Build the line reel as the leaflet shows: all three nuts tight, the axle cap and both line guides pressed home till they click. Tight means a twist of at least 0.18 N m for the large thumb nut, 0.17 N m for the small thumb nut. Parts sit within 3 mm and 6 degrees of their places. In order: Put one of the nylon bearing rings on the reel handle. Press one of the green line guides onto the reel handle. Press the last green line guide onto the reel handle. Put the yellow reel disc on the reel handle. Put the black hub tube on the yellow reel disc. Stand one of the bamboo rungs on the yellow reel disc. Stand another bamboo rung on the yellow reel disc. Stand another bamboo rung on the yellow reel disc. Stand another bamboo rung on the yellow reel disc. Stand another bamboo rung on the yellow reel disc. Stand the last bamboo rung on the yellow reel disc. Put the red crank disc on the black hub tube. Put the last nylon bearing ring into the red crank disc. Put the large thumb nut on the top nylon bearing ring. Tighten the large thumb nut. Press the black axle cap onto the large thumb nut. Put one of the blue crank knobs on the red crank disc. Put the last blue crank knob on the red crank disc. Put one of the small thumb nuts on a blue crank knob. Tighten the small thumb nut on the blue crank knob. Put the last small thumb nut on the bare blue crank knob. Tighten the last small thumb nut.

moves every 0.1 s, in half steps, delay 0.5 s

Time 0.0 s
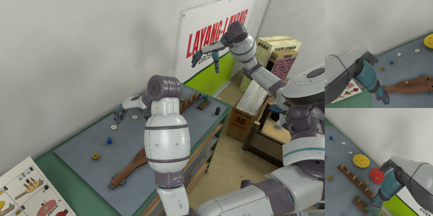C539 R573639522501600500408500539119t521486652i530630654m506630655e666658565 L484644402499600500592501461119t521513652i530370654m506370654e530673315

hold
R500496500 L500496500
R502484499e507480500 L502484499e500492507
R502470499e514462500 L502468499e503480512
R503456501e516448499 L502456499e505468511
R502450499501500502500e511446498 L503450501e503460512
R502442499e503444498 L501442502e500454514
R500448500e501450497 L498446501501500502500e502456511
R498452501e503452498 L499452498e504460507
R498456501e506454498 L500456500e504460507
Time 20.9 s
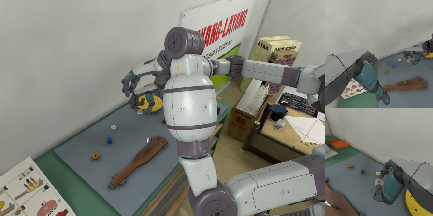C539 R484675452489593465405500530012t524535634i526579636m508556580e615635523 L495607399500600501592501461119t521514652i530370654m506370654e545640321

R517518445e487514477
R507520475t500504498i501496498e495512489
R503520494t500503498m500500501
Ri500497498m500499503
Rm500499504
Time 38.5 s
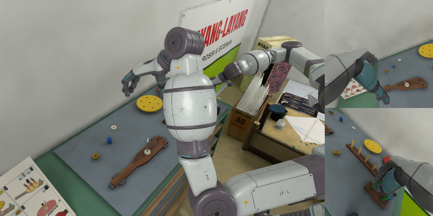C539 R581690519495600502405495530005t521544653i534571655m509566654e712621561 L495607399500600501592501461119t521514652i530370654m506370654e545640321

R425498417e381530483
R425498419e382526477
R427500416e383520470
R427500418e387520464
R425498419e388518458
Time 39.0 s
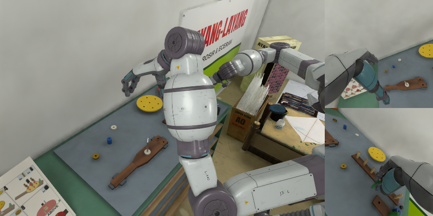C539 R567685504496600501405496530004t521544653i534571655m509566654e694624561 L495607399500600500592501461119t521514652i530370654m506370654e545640321

R425500419e391516453
R425498417e395512449
R427500418e400512444
R427500418t502508498i499494498m499498499e404510440
R425502419t502509498e407510435
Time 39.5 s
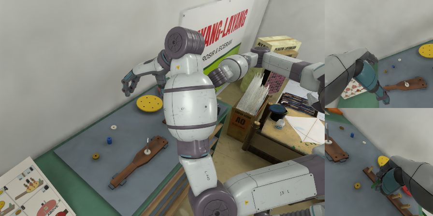C539 R547685482496600501405496530004t521544653i534571655m509566654e662631554 L495607399499600500592501461119t521514652i530370654m506370654e545640321

R425502417i499493498e411508431
R429506420m500498499e419508430
R439510433e433508436
R453514447e451510450
R472518471
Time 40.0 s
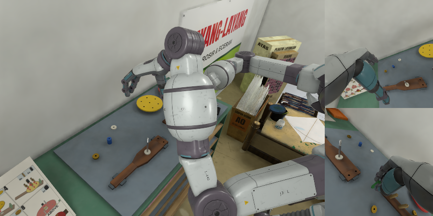C539 R527685460496600501405496530004t521544653i534571655m509566654e635634540 L495607399500600500592501461119t521514652i530370654m506370654e545640321

R491522489500500502500
R498514500
Rt502505499m500500501
hold
hold
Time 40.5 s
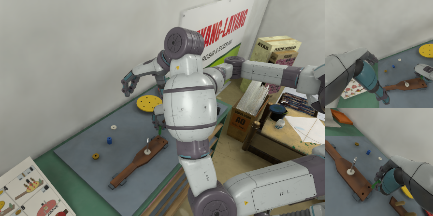C539 R511687442497600501405496530003t521545653i534571655m509565653e615636523 L495607399500600501592501461119t521514652i530370654m506370654e545640321

Ri498494498
hold
hold
R500502500
R500508500
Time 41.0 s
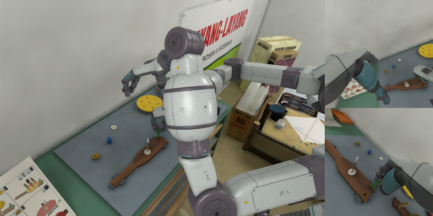C539 R510690441496600502405496530003t521544653i534570655m509565654e614638521 L495607399500600501592501461119t521514652i530370654m506370654e545640321

R498510500
R498508500
R500504500
R502504500
R500506500
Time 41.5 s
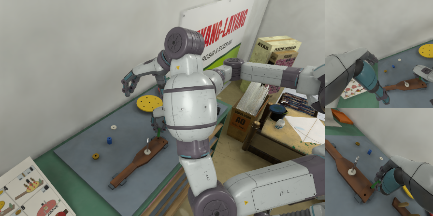C539 R510690441496600502405495530004t521544653i534570655m509565654e614638521 L495607399500600501592501461119t521514652i530370654m506370654e545640321

R500510500
R500512500
R500512500
R500508500
R500504500
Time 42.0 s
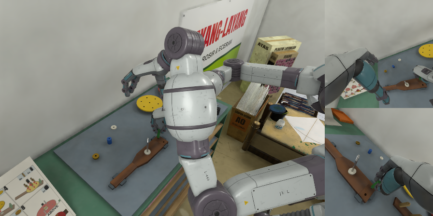C539 R510692441496600502405495530004t521544653i534570655m509565654e614639521 L495607399500600501592501461119t521514652i530370654m506370654e545640321

hold
hold
hold
Rt501503499i499497499
Rt500499500i500501500
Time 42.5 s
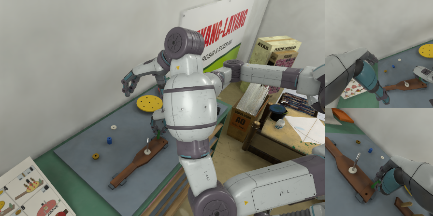C539 R510694441496600502405495530003t521544653i534571655m509565654e614640520 L495607399500600501592501461119t521514652i530370654m506370654e545640321

Rm500501500
Rt500499500
Rt500499500i500501500m500502500
Rt500498500i500502500m500503500
Rt500495500i499506499m500509500
Rt500492500i499509499m500514500
Rt500494500i500507499m500511501
Rt500498500i500503500
Ri500499500
hold
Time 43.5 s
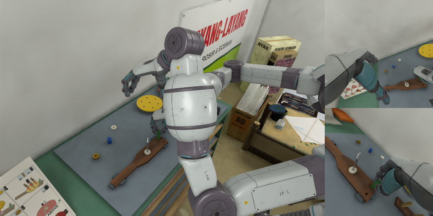C539 R510695441496600502405495530008t521542653i534573656m509567654e614641520 L495607399500600501592501461119t521514652i530370654m506370654e545640321

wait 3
R500482500
R502464502e499478506
R512454513e506470517
R523454525e520474528
R533464538500494500500e535480540
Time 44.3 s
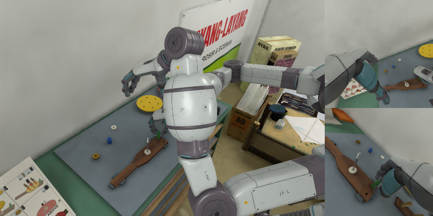C539 R510695441496600502405495530023t521536653i533580654m509580655e614641520 L495607399500600501592501461119t521514652i530370654m506370654e545640321

R540476547500486500500e551484552
R554490562500476498500e575488569
R566490574500470498500e597486581
R573494584498468500500e611482581
R575498585498470500500e618482576
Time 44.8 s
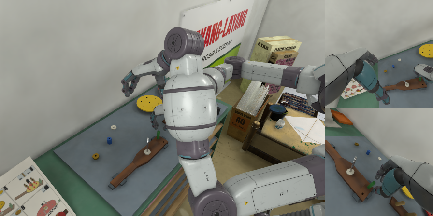C539 R513686444495600502405495530023t521536653i533580654m509580655e616636524 L495607399500600501592501461119t521514652i530370654m506370654e545640321

R575498585498472498500e619482566
R575500585498472498500e620480557
R575502585498472498500
R576502587498472498500
R576500587498472498500
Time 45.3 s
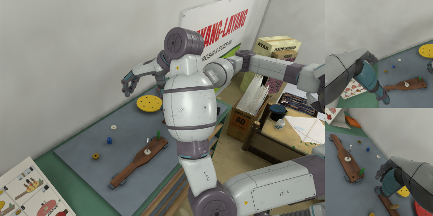C539 R527682461495600501401495508023t521536653i533580654m509580655e637632542 L495607399500600501592501461119t521514652i530370654m506370654e545640321

R576500587500472498500e612472526
R573500586500472498500e605468519
R573500586498472498500
R575500585498472498500
R576500587498472498500
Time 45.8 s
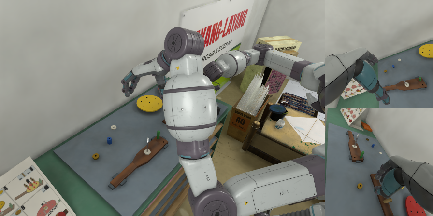C539 R547682483494600500402494482023t521536653i533580654m509580655e669627557 L495607399500600501592501461119t521514652i530370654m506370654e545640321

R574502587498470498500
R571502586500468498500
R564504573500468498500
R552506562499472496500
R545510553499482496500
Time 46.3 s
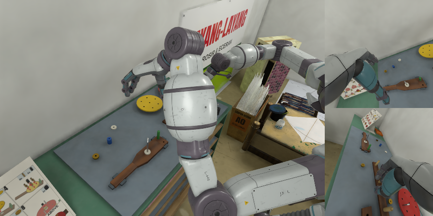C539 R567682506495600498409495458023t521536653i533580654m509580655e698620561 L495607399500600501592501461119t521514652i530370654m506370654e545640321

R538514548
R526518531
R514522512
R502516504
hold
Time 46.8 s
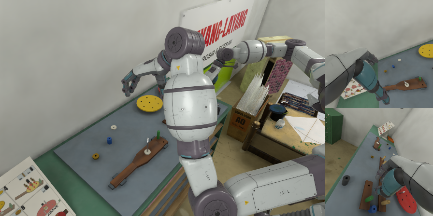C539 R585682526495600497424495435023t521536653i533580654m509580655e716618561 L495607399499600501592501461119t521514652i530370654m506370654e545640321

R498502500500500500500
R500500500
hold
hold
hold
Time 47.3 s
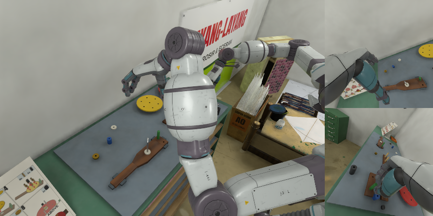C539 R591687533497600497426495433023t521536653i533580654m509580655e720618560 L495607399499600501592501461119t521514652i530370654m506370654e545640321

R500516500
R500530500e494500501
R500538500
R500534500
R502524500
hold
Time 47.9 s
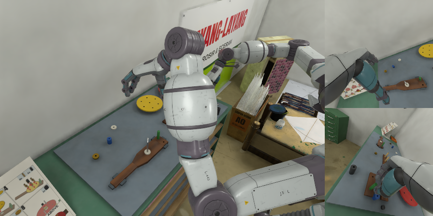C539 R591687533497600497426495433023t521536653i533580654m509580655e720618560 L495607399500600501592501461119t521514652i530370654m506370654e545640321

hold
Rt500502500i500499500m500498500
Rt500506500i500496500m500495500
hold
Rt500505500i500496500m501495500
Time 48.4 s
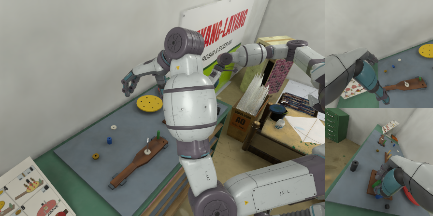C539 R591695533497600497426495433023t521536653i533580654m509580655e719619560 L495607399500600501592501461119t521514652i530370654m506370654e545640321

Rt500505500i500495500m501495500
Rt500505500m500495500
Rt500505500i500495500m500494500
Rt500500499i501500500m500497500
Rt501504498i500498499m500498498
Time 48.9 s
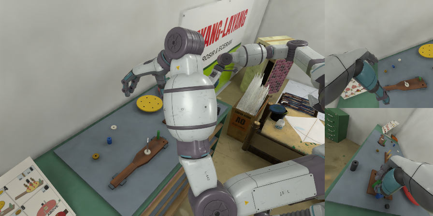C539 R591695533497600497426495433014t521541653i533576654m509575655e719619560 L495607399500600501592501461119t521514652i530370654m506370654e545640321

Rt501508497i499497499m499498498
hold
hold
R500484500t500506499
R498466496
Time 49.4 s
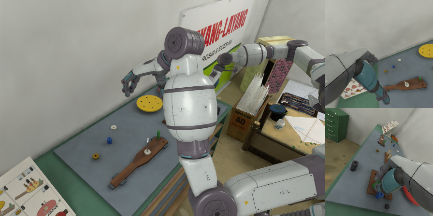C539 R591695533497600497426495433007t521544654i534572655m509570655e719619560 L495607399500600501592501461119t521514652i530370654m506370654e545640321

R490460487
R478466472
R459474447
R442482425e440506508
R432490412t501506498i499496498m500497499
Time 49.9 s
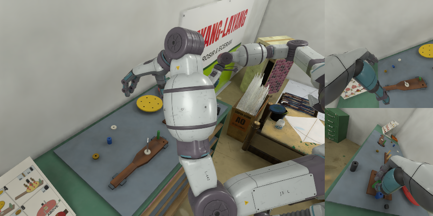C539 R591692533497600497426495433005t521546653i533573655m509570654e719619560 L495607399500600501592501461119t521514652i530370654m506370654e545640321

R428494410t501507498i499495498m500496499
R430498408t501508498
R432500410t501509497i499494498e411514497
R432500410m500496498e408510493
R432500410e408510489
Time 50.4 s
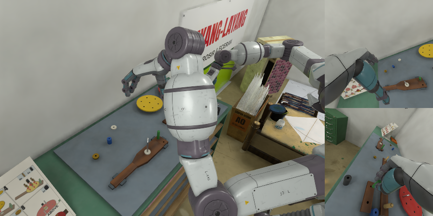C539 R581685520497600497426495433005t521546653i533573655m508570654e712619561 L495607399500600501592501461119t521514652i530370654m506370654e545640321

R432500410e405512484
R432500410e405514480
R430498410e400508474
R430500410
R432500410
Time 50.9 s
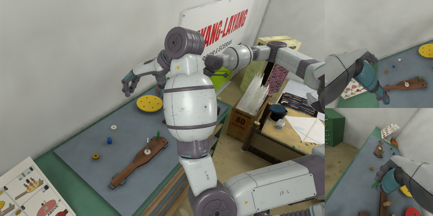C539 R563685496497600497426496433004t521546653i533572654m509569654e688623561 L495607400500600500592501461119t521514652i530370654m506370654e545640321

R432502410
R432500410e406506455
R432502410e407502451
R432502410e408504445
R432506412e414508442
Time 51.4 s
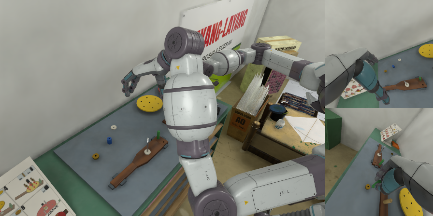C539 R544685471497600496426496433004t521546653i533572654m509569654e661626554 L495607399500600500592501461119t521514652i530370654m506370654e545640321

R442508425e427508447
R454514441e444512455
R474520467e470512473
R490522487
R500516498
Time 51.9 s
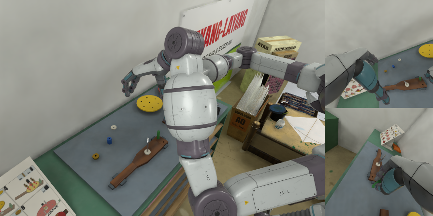C539 R526685447497600496426496433004t521546653i533572654m509569654e635628541 L495607399500600500592501461119t521514652i530370654m506370654e545640321

hold
hold
hold
hold
hold
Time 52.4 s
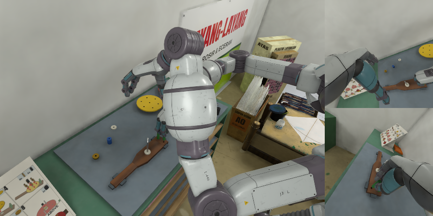C539 R518690436497600496426496433004t521546653i533572654m509569654e622630531 L495607399500600501592501461119t521514652i530370654m506370654e545640321

hold
R500502500
R498506500502500498500
R496510499501500496500
R496508499
R498506500
R500504500
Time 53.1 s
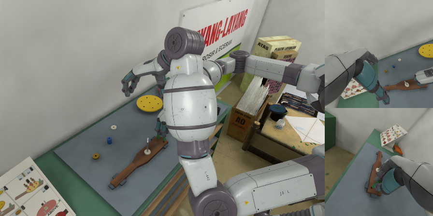C539 R518690436497600496426495433004t521546653i533572654m509569654e623631531 L495607399500600501592501461119t521514652i530370654m506370654e545640321

R502506500
R502508500
R500512500t500508498i499494498
R500512500
R500510500
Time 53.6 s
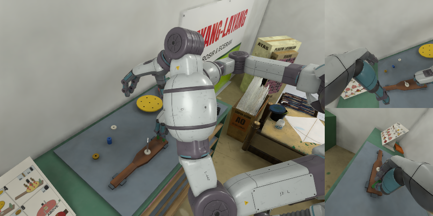C539 R517692436499600497426497433004t521546653i533572654m509569654e622631530 L495607399500600501592501461119t521514652i530370654m506370654e545640321

R500500500
hold
hold
hold
hold
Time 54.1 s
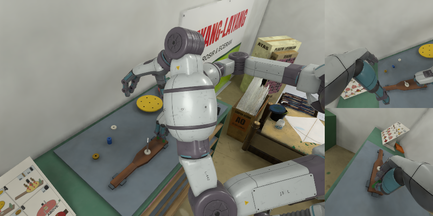C539 R517694436499600497426497433004t521546653i533572654m509569654e622633530 L495607399500600501592501461119t521514652i530370654m506370654e545640321

hold
Rm500497499
Rt500504499i500498499m500499499
Rt500499500i500501500m500500499
Rm500501500
Rt500499500i500501500
Rt500499500i500501500m500501500
Rt500498500i500502500m500502500
Rt500493500i500506500m500508500
Rt500492500i500507500m500510500
Ri500505500m500507500
Rt501497500i500501500
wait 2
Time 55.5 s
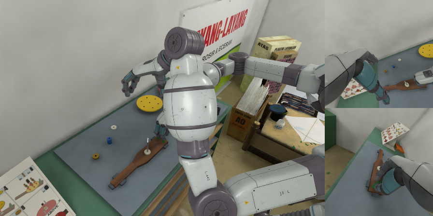C539 R517694436498600497426497433009t521544653i534574654m509571654e622633530 L495607399500600501592501461119t521514652i530370654m506370654e545640321

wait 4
Li501500500
Li502500500m501500500
Li503500500m502500500
Lm503500500
hold
hold
Li501500500
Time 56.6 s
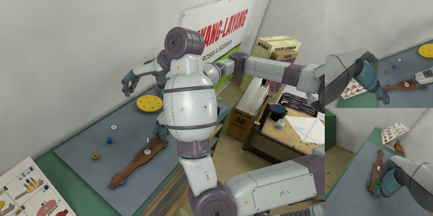C539 R517694436498600497426497433024t521536653i534580654m509580654e622633530 L495607399500600501592501461119t521514652i530371654m506370654e545640321

hold
Le501494492
Le500476470
Le501458447
Le505450441
Le507446443
Le509448442
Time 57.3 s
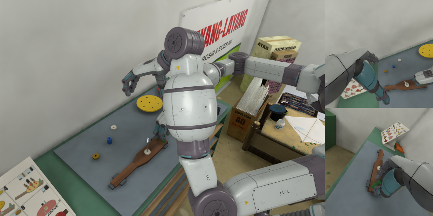C539 R517694436498600497426497433024t521536653i534580654m509580654e622633530 L495607399500600501592501461119t521514652i534371654m509370654e545640321

Le509446446
Le510444452
Le512444454
Le513446458
Le515446460
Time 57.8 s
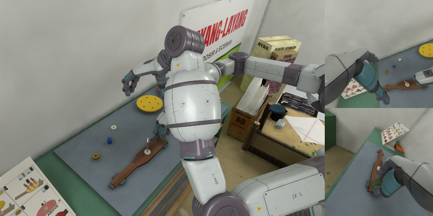C539 R517694436498600497426497433024t521536653i534580654m509580654e622632530 L495607399499600500592500461119t521514652i534371654m509370654e546630309

Le516446464
Le514446470
Le516446470
L500500498e515452476
hold
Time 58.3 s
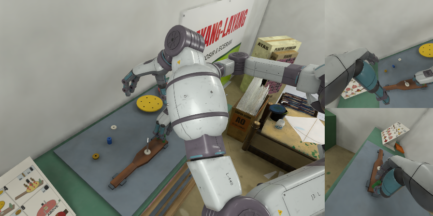C539 R517694436498600497426497433024t521536653i534580654m509580654e622633530 L495607399499600500592500461119t521514652i534371654m509370654e548615297

hold
hold
hold
hold
R500482500 L498500516502500500500t500498501i500505501m500502500
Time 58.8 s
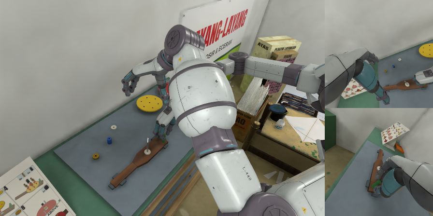C539 R517694436498600497426497433024t521536653i534580654m509580654e622632530 L495607399499600500592501461119t521514652i534371654m509370654e552601289

R500468502 L495498537504502498500t500495501i500508501m500506500
R499466510 L490498566504504498500t500491501m500509500
R499476524t500498500i500502500m500501500 L485498589506504497500t500494501i500505500m500505500
R495484539500502498500t500495500i500505500m500505500 L483500605507504495500t500495501i500503500m500505500e468494581
R494490549500506500500t500492500i500508500m500508500 L484498609509504495500m500504500e470490584
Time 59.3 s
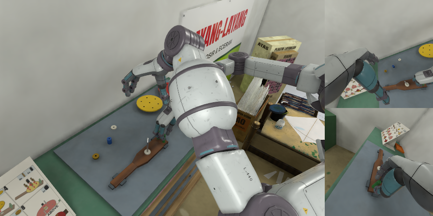C539 R517694436499600497426497433024t521536653i534580654m509580654e622632530 L495607400500600501592501461119t521514652i534371654m509370654e553600289

R496494547496516501500t500490500i500510500m500511500 L486496609510504497500t500499500i500501500e474494584
R496494547494528499500t500489500i500511500m500511500 L485496607510504497500e477498588
R495494553492534499500t500488500i500511500m500511500 L483496607510504497500t500500499e480498593
R496498561492536499500t500488500i500511500m500511500 L484500609510504497500t499500500i500501500m500501500e483498593
R493498569492538499500t500488500i500511500m500511500 L483498609510504497500t500494501i500504500m500504500e487496592
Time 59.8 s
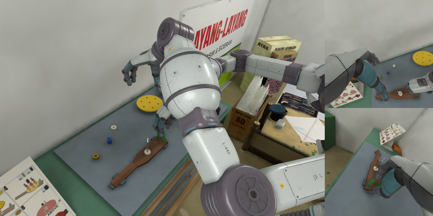C539 R517687442499600497425497433029t521533653i534583654m509583654e623629532 L491606421504600506591499458105t521506653i534381655m509379654e546600303

R493502575492538499500t500488500i500511500m500511500 L484498609510504497500t500498500i500500499m501500500e491498592
R494500579492538499500t500489500i500511500m500511500 L483498609510504497500t500496500i500501500m500502500e496498595
R495498585494538499500t500489500i500511500m500511500 L483502607510504497500t500502499i500498500m500498500e500500595
R493500586494538499500t500490500i500510500m500510500 L484524601510504497500e502510582
R493502586492536499500i500506500m500506500 L483550593510504497500i500499500
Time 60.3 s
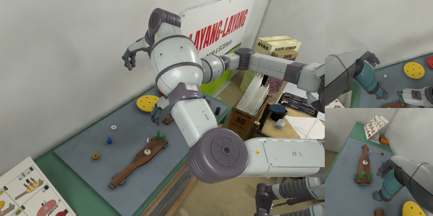C539 R515686456498600491410494456063t521516653i534600654m509600654e631629538 L487605450509599513589498454102t521504654i534382655m509382654e540598328

R491500588492536499500e533500518 L485572576510504497500
R491500588494538499500e528496515 L488588562510502497500
R493500586494538499500e526498513 L492600545508502499500
R494500581494538499500e524502511 L494604535
R494500583494538499500e519502510 L496608529
